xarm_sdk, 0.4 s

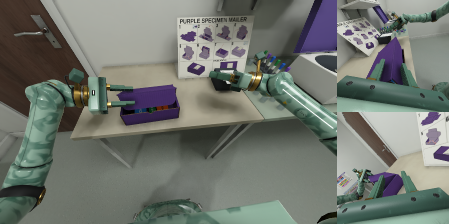R 577 -233 160, 52 85 -6, 75 -48 -45, 44. L 511 91 141, 20 -93 -30, -91 -6 -42, 43. Base. Head -7 52. Camera 206 -9 420, 61 -7 -79, -12 -99 0
right.set_servo_cartesian([577.3, -232.8, 159.5, -97.7, -63.2, -24.2])
right.set_gripper_position(344)
left.set_servo_cartesian([511.1, 90.5, 140.5, -125.4, -59.3, -136.4])
left.set_gripper_position(335)
base.move(0.0, 0.0, 0.0)
head.move(-6.9, 52.0)

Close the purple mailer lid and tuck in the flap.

right.set_servo_cartesian([573.5, -257.3, 148.0, -90.1, -52.5, -38.4])
left.set_servo_cartesian([500.3, 90.7, 109.2, -112.5, -47.1, -146.4])
left.set_gripper_position(326)
